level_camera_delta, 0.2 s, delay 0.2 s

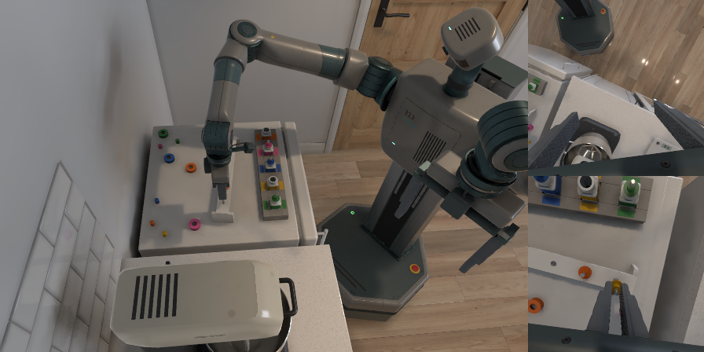R -98 975 677, 0 100 0, 10 0 -100, 14. L 323 589 323, 0 100 0, 64 0 -77, 128. Base. Camera 1940, 3 79 61, 100 -3 0

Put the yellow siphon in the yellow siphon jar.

R556463532500500500493 L500500500500500500500 B500500500
